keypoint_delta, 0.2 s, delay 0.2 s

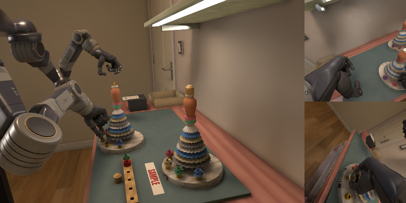R -228 340 790, 34 94 1, -2 0 100, 11, tips 16 28 124, 16 62 126, 7 45 63, -10 43 56, -22 42 51. L -211 143 1018, 6 94 -34, -98 0 -19, 22, tips 17 -21 107, 17 -72 108, 6 -44 74, -10 -40 66, -21 -39 60. Base. Camera 1245, -2 27 96, 100 7 0

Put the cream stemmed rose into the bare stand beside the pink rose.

R500507500499499511500499489t501508498i501491498m500500500r500500500l501499501 L500500500496500499505500501t500500500i500500500m500500500r500500500l500500500
